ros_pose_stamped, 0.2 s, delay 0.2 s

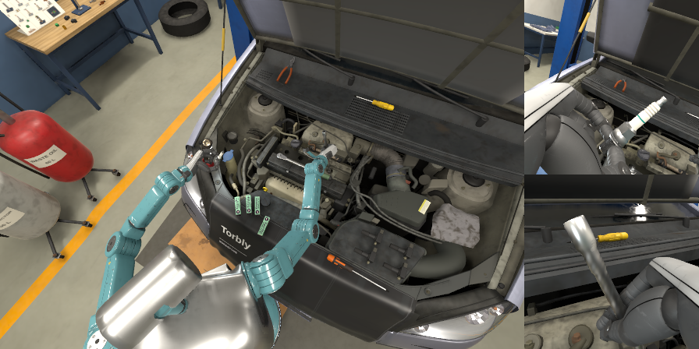R 546 -757 943, 73 -26 -63, -13 -96 25, 0, tips 8 43 124, 17 47 124, 6 45 62. L 534 -233 1168, -20 -86 -46, -96 26 -6, 2, tips 18 -34 106, 19 -57 108, 7 -45 63. Base. Camera -35 -242 2006, 46 -13 -88, -38 -92 -7
right_pose: {position: {x: 0.5456, y: -0.7569, z: 0.9425}, orientation: {x: 0.903, y: -0.007, z: 0.406, w: 0.141}}
right_gripper: {position: 0.0000}
right_thumb: {thumb_x: 0.0082, thumb_y: 0.0426, thumb_z: 0.1243}
right_index: {index_x: 0.0174, index_y: 0.0466, index_z: 0.1240}
right_middle: {middle_x: 0.0064, middle_y: 0.0451, middle_z: 0.0618}
left_pose: {position: {x: 0.5345, y: -0.2331, z: 1.1683}, orientation: {x: 0.507, y: -0.689, z: 0.336, w: 0.394}}
left_gripper: {position: 0.0017}
left_thumb: {thumb_x: 0.0182, thumb_y: -0.0343, thumb_z: 0.1058}
left_index: {index_x: 0.0190, index_y: -0.0573, index_z: 0.1076}
left_middle: {middle_x: 0.0066, middle_y: -0.0446, middle_z: 0.0632}
base: {forward: 0.0000, left: 0.0000, turn_left: 0.000}

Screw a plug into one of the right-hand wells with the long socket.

right_pose: {position: {x: 0.4967, y: -0.8239, z: 0.9417}, orientation: {x: 0.888, y: -0.085, z: 0.440, w: 0.108}}
right_thumb: {thumb_x: 0.0124, thumb_y: 0.0554, thumb_z: 0.1204}
right_index: {index_x: 0.0190, index_y: 0.0381, index_z: 0.1207}
right_middle: {middle_x: 0.0064, middle_y: 0.0449, middle_z: 0.0628}
left_pose: {position: {x: 0.5348, y: -0.2338, z: 1.1682}, orientation: {x: 0.507, y: -0.690, z: 0.336, w: 0.394}}
left_gripper: {position: 0.0000}
left_thumb: {thumb_x: 0.0188, thumb_y: -0.0403, thumb_z: 0.1028}
left_index: {index_x: 0.0196, index_y: -0.0518, index_z: 0.1049}
left_middle: {middle_x: 0.0066, middle_y: -0.0447, middle_z: 0.0632}
